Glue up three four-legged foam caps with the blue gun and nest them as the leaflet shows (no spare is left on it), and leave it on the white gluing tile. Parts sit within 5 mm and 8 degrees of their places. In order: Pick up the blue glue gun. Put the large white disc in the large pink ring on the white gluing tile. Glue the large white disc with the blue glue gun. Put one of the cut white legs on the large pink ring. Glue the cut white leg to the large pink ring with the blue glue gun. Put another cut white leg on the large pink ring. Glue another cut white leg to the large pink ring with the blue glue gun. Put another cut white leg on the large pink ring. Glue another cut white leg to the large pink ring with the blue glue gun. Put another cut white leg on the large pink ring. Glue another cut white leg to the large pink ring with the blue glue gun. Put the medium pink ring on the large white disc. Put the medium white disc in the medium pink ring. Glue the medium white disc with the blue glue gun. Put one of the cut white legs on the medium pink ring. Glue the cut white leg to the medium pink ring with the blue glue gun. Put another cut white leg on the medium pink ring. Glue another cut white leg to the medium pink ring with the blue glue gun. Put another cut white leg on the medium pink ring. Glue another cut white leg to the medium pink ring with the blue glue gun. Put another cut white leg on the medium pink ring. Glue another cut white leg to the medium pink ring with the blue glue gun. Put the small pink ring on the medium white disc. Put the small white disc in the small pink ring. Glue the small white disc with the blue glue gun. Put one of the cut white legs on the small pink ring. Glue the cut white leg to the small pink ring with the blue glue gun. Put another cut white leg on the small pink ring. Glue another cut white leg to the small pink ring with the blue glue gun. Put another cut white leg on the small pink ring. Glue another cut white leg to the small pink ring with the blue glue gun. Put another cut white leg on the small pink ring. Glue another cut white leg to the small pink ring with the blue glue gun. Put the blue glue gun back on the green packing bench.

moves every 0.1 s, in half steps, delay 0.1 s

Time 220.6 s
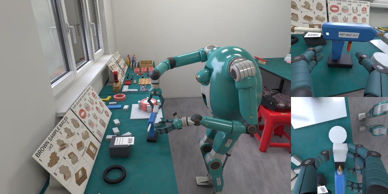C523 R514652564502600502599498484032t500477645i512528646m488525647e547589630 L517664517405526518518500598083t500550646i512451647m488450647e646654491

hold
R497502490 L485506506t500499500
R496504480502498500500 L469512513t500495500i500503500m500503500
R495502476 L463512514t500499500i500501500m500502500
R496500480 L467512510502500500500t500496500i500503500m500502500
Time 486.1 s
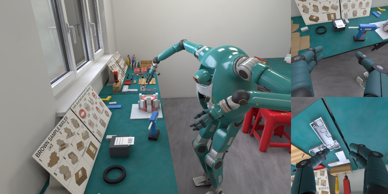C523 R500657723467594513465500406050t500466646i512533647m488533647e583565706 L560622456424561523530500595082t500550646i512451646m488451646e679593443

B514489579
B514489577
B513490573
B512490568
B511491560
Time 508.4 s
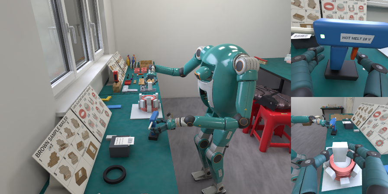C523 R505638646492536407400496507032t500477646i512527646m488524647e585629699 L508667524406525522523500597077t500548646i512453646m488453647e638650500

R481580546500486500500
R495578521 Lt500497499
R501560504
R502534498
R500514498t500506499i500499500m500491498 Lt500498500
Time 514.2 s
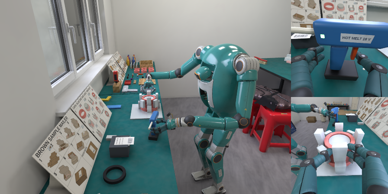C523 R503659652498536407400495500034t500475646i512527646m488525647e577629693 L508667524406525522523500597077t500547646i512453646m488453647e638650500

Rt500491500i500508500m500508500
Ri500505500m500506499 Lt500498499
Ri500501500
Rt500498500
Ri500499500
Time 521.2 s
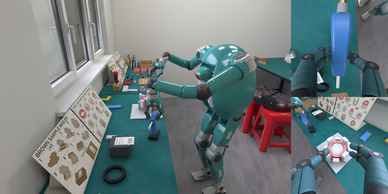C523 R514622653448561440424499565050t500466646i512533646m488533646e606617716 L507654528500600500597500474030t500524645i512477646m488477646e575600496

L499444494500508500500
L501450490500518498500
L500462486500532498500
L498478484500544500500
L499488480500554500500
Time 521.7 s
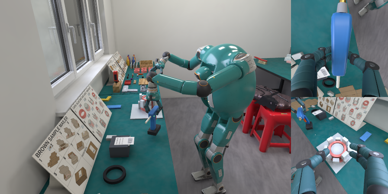C523 R514622653448561440424499565050t500466646i512533646m488533646e606617716 L507642525500600500591500458030t500524645i512477646m488477646e575594494

L499488480500564500500
L500488476502574498500
L500492474502580498500
L500494472500582500500e505480482
L498494471500584500500
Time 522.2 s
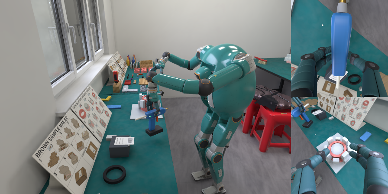C523 R514622653448561440424499565050t500466646i512533646m488533646e606617716 L507641519500600500546500411030t500524645i512477646m488477646e576591491

L498492471500586500500
L500496472502586498500
L500498472500584498500
L498498471500584500500
L498498471500584500500
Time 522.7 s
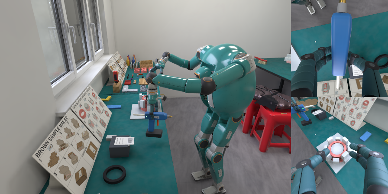C523 R514622653448561440424499565050t500466646i512533646m488533646e606617716 L507640511500600500469500405030t500524645i512477646m488477646e577588487

L500500472502584500500
L500502474502578498500
L500504476500572498500
L499504480500562500500
L499504482500554500500
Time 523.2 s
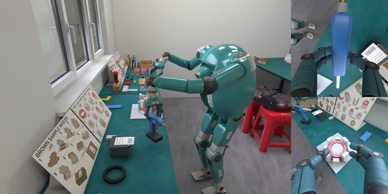C523 R514622653448561440424499565050t500466646i512533646m488533646e606617716 L506641505500600500418500443030t500524645i512477646m488477646e578586485

L500504484500544500500
L500506488500536500500
L500512488500524500500
L500516488500514500500
L501510492500506500500
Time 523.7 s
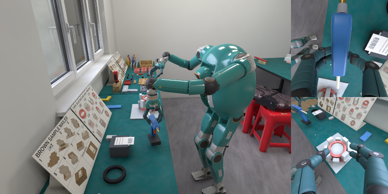C523 R514622653448561440424499565050t500466646i512533646m488533646e606617716 L506645500500600500402500479030t500524645i512477646m488477646e579587484

hold
hold
hold
hold
L500510500
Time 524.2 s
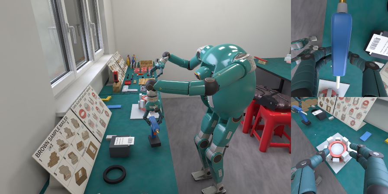C523 R514622653448561440424499565050t500466646i512533646m488533646e606617716 L506646499500600500402500481030t500524645i512477646m488477646e579588483

L500522500500502500500
L502528500
L500522500
L500518500
L500512500
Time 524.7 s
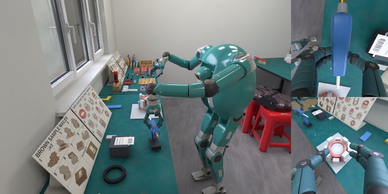C523 R514622653448561440424499565050t500466646i512533646m488533646e606617716 L506652499500600500402500482030t500524645i512477646m488477646e579590484

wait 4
L500500500t500481493i500516494m500516495
Lt500493499i500506499m500505499
Lt500501500i500499500m500499500
L500500502502500500500t500502500i500498500m500498500
Lt500503500i500497500m500497500
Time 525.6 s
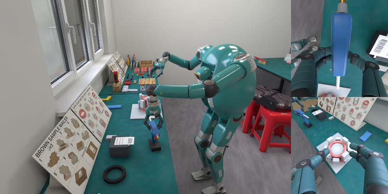C523 R515622653448561440424499565050t500466646i512533646m488533646e606617716 L506653499500600500402500481031t500525645i512476647m488476647e580591485

Lt500504500i500497500m500497500
Lt500512500i500487499m500487499
Lm500488500
Li500491500m500491500
Lt500504500
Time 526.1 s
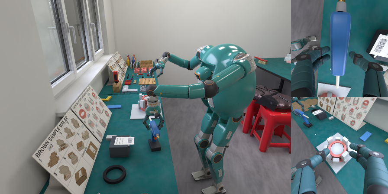C523 R514622653448561440424499565050t500466646i512533646m488533646e606617716 L506654499500600501402500482053t500535645i512465646m488465646e580591485

hold
hold
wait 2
L500496500t500505500i500496500m500496500e501490496
L500476500t500512500i500489500m500488500
L502452500m500489500
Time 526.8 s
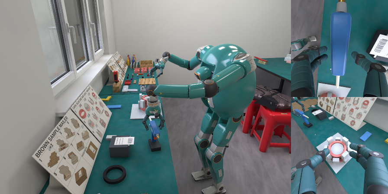C523 R515622653448561440424499565050t500466646i512533646m488533646e606617716 L506653499500600501402500481061t500540645i512461647m488462647e580591484

L510436501
L520430503
L537434508
L551444510
L549460509
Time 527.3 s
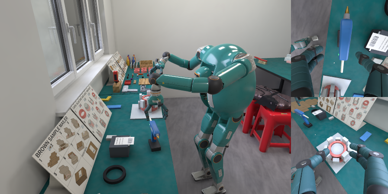C523 R514622653448561440424499565050t500466646i512533646m488533646e606617716 L510637500500600500402500482082t500550645i512451647m488451647e583584478

L535472507500500500500
L518486505
L506494501
hold
hold
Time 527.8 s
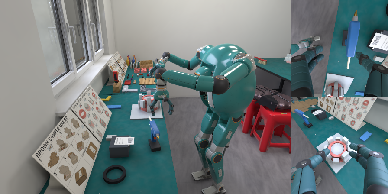C523 R515622653448561440424499565050t500466646i512533646m488533646e606617716 L519631502499600500402499482082t500551645i512451647m488451647e587582473

hold
hold
hold
hold
hold
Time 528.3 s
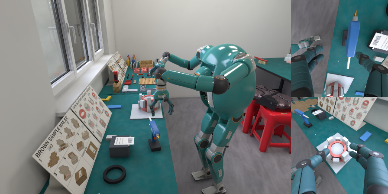C523 R515622653448561440424499565050t500466646i512533646m488533646e606617716 L519631502500600500402500482082t500551645i512451647m488451647e587582473

hold
hold
hold
hold
hold
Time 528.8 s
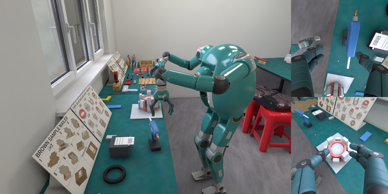C523 R515622653448561440424499565050t500466646i512533646m488533646e606617716 L519631502500600500402500482082t500551645i512451647m488451647e587582473

done
